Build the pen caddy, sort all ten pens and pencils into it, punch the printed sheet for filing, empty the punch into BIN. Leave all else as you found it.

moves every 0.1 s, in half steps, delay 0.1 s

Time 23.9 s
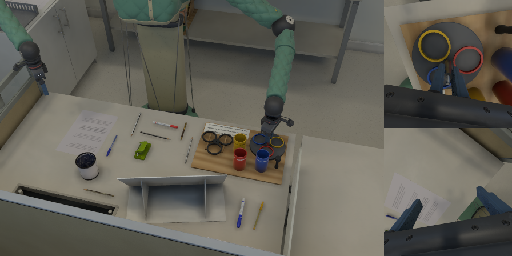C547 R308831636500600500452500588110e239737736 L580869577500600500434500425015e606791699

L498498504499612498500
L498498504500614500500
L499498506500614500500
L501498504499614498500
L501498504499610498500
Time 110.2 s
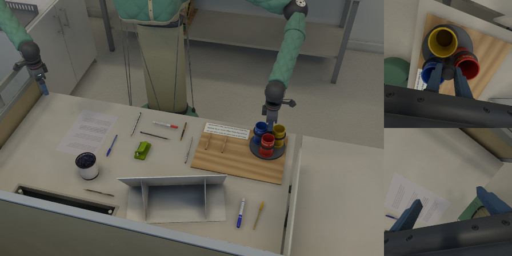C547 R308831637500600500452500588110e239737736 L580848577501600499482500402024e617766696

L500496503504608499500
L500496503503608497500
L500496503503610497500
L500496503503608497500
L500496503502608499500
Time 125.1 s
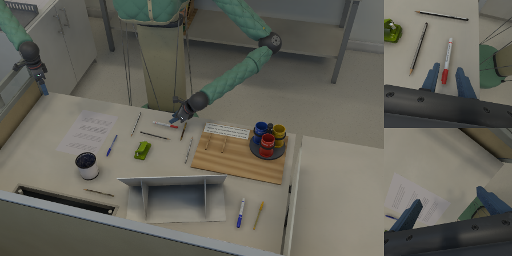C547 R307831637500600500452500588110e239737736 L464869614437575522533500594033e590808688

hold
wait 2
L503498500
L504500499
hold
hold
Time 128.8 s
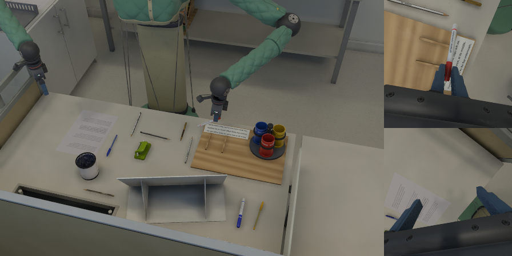C547 R307831637500600500452500588110e239737736 L521847592497599510520491598013e607777679

L614444455491496461500
L612446456491496461500
L612446456491498461500
L612446456489498462500
L615446454489496462500
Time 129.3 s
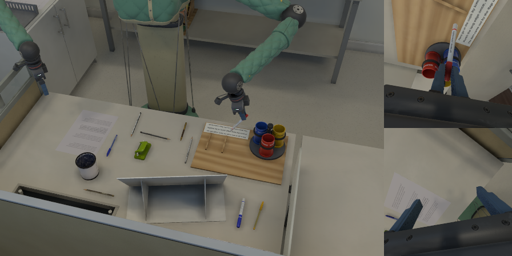C547 R307831637500600500452500588110e239737736 L553832579533595502514493599013e611765678

L614452455489496462500
L605458457489498465500
L586474465490500472500
L565490475492500478500
L532498489495500488500
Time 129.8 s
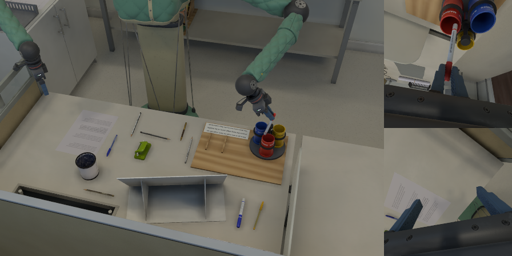C547 R308831637500600500452500588110e239737736 L580822568559580495510499600013e613758677

L507498496
L498498501499500498500
hold
hold
L500496503
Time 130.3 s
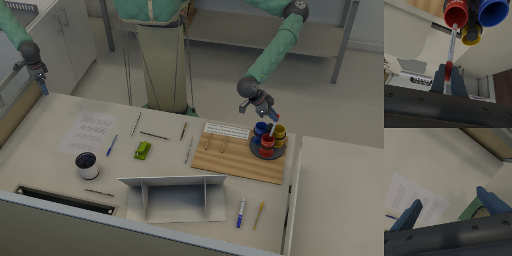C547 R307831637500600500452500588110e239737736 L583822566562578494509500600013e613759677

hold
L498496504
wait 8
L493526504500500500508
L487558506
L485574507499500498500
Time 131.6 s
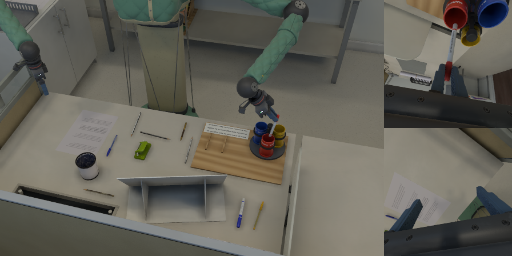C547 R307831637500600500452500588110e239737736 L582825567562578494509500600013e613760677

L485578504
L487570503
L490560503500500500500
L493544504
L493530504
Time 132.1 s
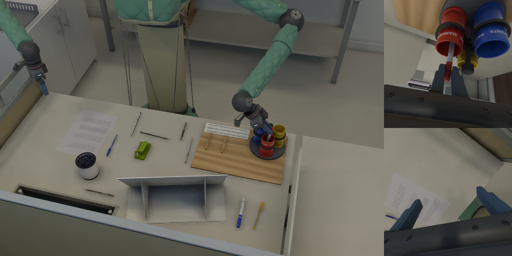C547 R308831636500600500452500588110e239737736 L579845567563578494509500600014e608769675

L495514504
L500502503500500500511
hold
hold
hold
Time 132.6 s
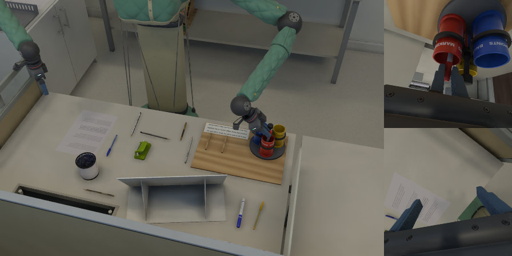C547 R307831637500600500452500588110e239737736 L578849568563577494509500600017e607772675

hold
hold
hold
hold
L478472502498500501500
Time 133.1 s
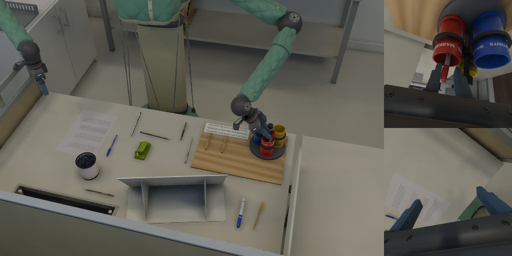C547 R307831637500600500452500588110e239737736 L578849568563578494509500600025e607772675

L459452498493498504511
L456466475479488512500
L458494446465478521500
L460512424456472529500
L463522414453470534500
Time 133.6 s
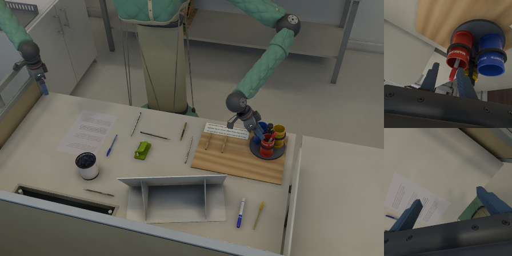C547 R307831637500600500452500588110e239737736 L568844559555583485497520598036e605774673

L464528413453470537500
L463530411454468541500
L465528414458466543500
L465528414460466546500
L466530412463466549500
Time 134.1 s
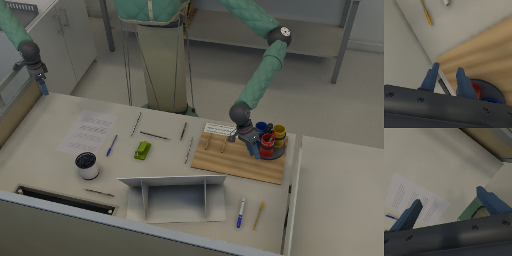C547 R307831637500600500452500588110e239737736 L559851537533588466460546579036e596788669

L466530412467466551500
L468530415471468553500
L469532416472468554500
L468532417476468556500
L468532420480470558500
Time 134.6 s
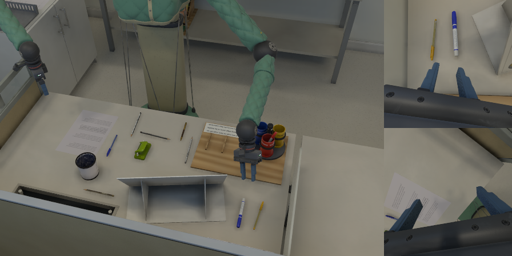C547 R307831637500600500452500588110e239737736 L549861510502583445415531543036e581805665

L474532431484474552500
L480530444489478543500
L489516471494488524500
L496502493496496508500
hold
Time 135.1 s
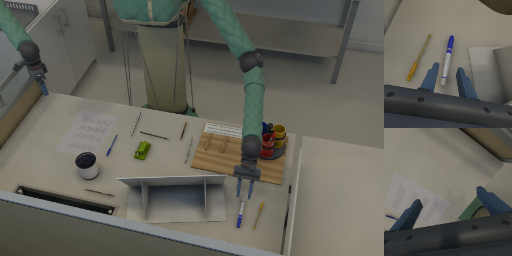C547 R307831636500600500452500588110e239737736 L543869496484575436403500524036e564814657

hold
L501522504
L499546506
L499550506
L501540504
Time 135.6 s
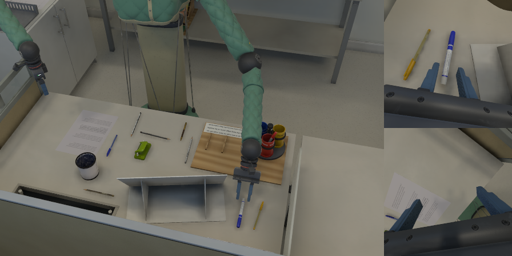C547 R307831637500600500452500588110e239737737 L543875496484574435403500524036e562816657

L501528504
L501514504500500500464
L503506503
L501500502
hold
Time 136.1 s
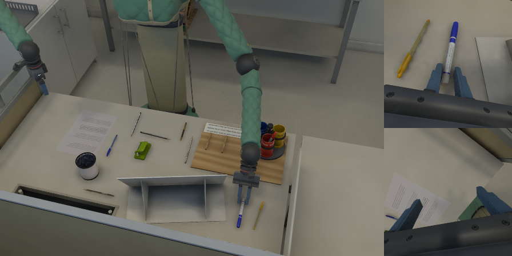C547 R307831637500600500452500588110e239737737 L543881497484574435403500524014e560817657

hold
hold
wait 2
L503474503499502496500e504488489
L502448506500506487500
L510428515501516470500
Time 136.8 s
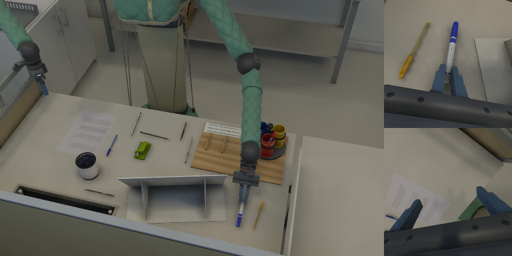C547 R307831637500600500452500588110e239737736 L544878497485575435403503525012e561817657

L515422527501524455500
L528414540504530445500
L532416551507534442500
L533422558511534444500
L537424563515534443500
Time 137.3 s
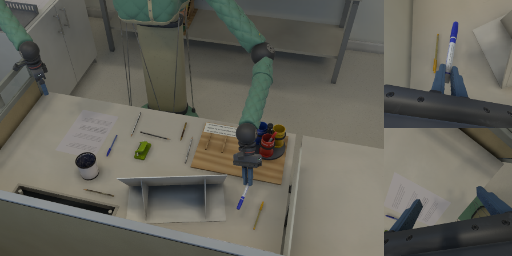C547 R307831637500600500452500588110e239737737 L549856507505579439424542549012e578805662

L538428567518534446500
L540428571519534445500
L540434573523534447500
L543434576526536447500
L544436581530536449500
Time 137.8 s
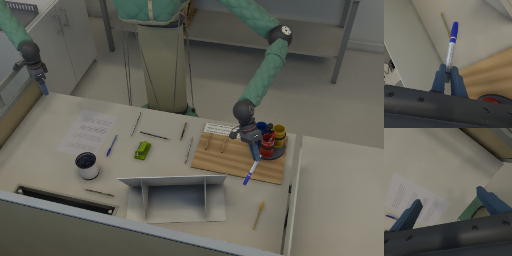C547 R307831637500600500452500588110e239737736 L558840523526581447466559573012e596785667

L545440582533534449500
L542442582536532452500
L543446584537532454500
L546450587541532456500
L543458586541530458500
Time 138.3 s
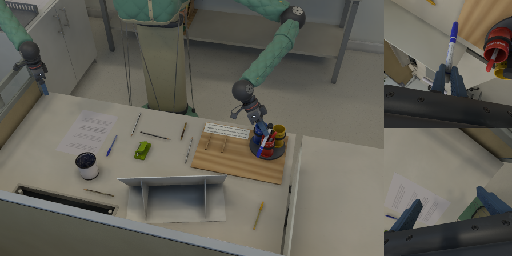C547 R307831637500600500452500588110e239737736 L570824545549577459518537591012e610765674

L536476574537526464500
L527494558532520473500
L516500531518510485500
hold
hold
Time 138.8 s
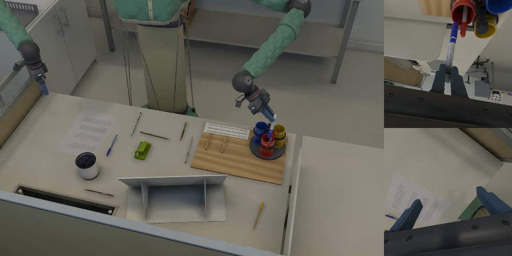C547 R307831637500600500452500588110e239737736 L579819562563572470543500590012e615754680

hold
L497528505498500501508
L495560507
L492578506501500502500
L495578504
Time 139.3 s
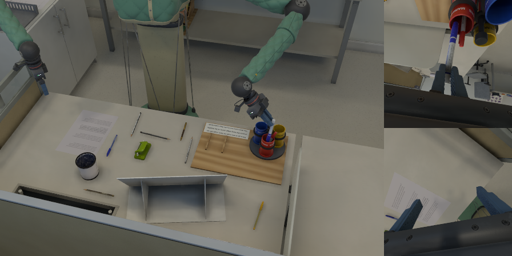C547 R307831637500600500452500588110e239737736 L578828562563572470543500590012e614757680

L494574505
L495562504
L495546504
L498530504
L498512504
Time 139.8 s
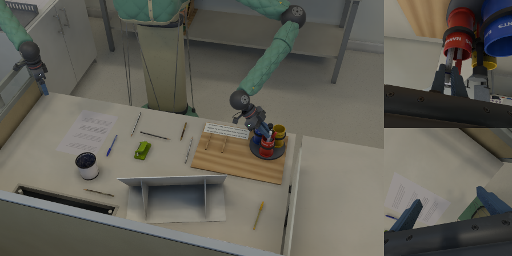C547 R308831637500600500452500588110e239737736 L577846563562572471543500590013e611766678

L498504504500500500516
hold
L498496501
hold
hold
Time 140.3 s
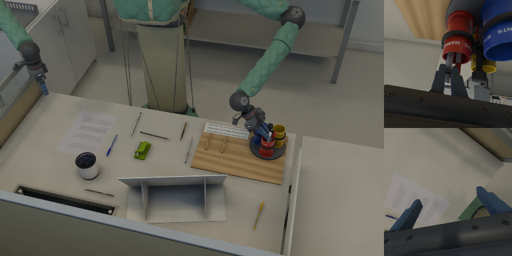C547 R307831637500600500452500588110e239737736 L577847563562572471543500590018e611767678

hold
hold
hold
hold
hold
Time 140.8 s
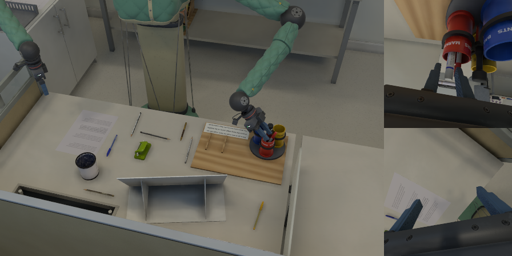C547 R307831637500600500452500588110e239737736 L577847563562572471543500590029e611767678

hold
L481474511498498501500
L460454515494496505500
L454458489483486517500
L462480454472476531500
